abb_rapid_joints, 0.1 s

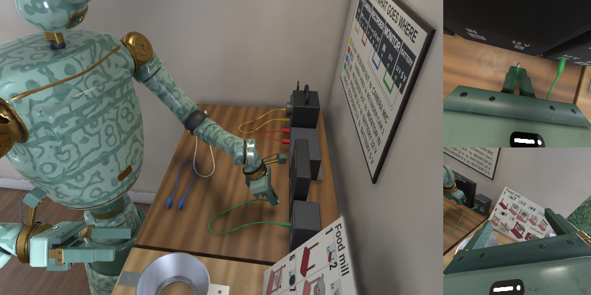R joints -15 39 24 143 -126 46 -60, 417 -272 1167, 87 49 -9, 44 -65 62, 110. L joints 36 13 -33 86 40 -106 82, 566 188 892, 44 15 -89, 32 -95 0, 11. Torso joints 394. Base. Camera 744 -469 1632, -38 69 -62, 89 46 -3
T_ROB_R: MoveAbsJ [-14.5,38.8,23.6,143.0,-126.3,45.9,-60.2], vmax, fine, tool0;
T_ROB_R: g_MoveTo 110.0;
T_ROB_L: MoveAbsJ [35.6,13.3,-33.0,86.5,40.2,-106.4,82.1], vmax, fine, tool0;
T_ROB_L: g_MoveTo 10.6;
Set_torso [393.9];
Set_base [0.0,0.0,0.0];

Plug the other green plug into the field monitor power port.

T_ROB_R: MoveAbsJ [-14.6,38.8,23.6,143.1,-126.3,45.8,-60.3], vmax, fine, tool0;
T_ROB_L: MoveAbsJ [37.6,14.6,-33.5,83.9,41.5,-103.6,80.1], vmax, fine, tool0;
T_ROB_L: g_MoveTo 0.0;
Set_base [0.1,0.0,0.0];
